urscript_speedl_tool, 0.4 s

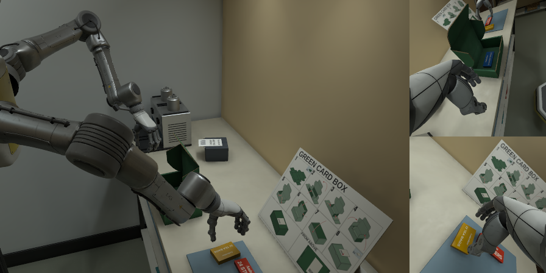R 61 732 834, 0 100 0, 89 0 45, 75, tips 11 5 134, 25 96 135, 7 96 136, -12 97 132. L -264 667 1293, -17 99 -1, -87 -14 48, 52, tips 13 -17 134, 25 -85 135, 6 -85 135, -12 -85 132. Base. Camera 1651, 0 43 90, 100 1 0

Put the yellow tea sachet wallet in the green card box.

speedl(in_tool([0.000, -0.001, 0.031, 0.00, 0.00, 0.00]), a=5) # right
rq_move(66) # right
set_thumb([0.000, -0.004, 0.000]) # right
set_index([0.000, 0.005, 0.000]) # right
set_middle([0.000, 0.005, 0.000]) # right
set_ring([0.000, 0.004, 0.000]) # right
speedl(in_tool([0.000, 0.000, 0.000, 0.00, 0.00, 0.00]), a=5) # left
rq_move(127) # left
set_thumb([0.000, 0.000, 0.000]) # left
set_index([0.000, 0.000, 0.000]) # left
set_middle([0.000, 0.000, 0.000]) # left
set_ring([0.000, 0.000, 0.000]) # left
set_base([0.000, 0.000, 0.000])
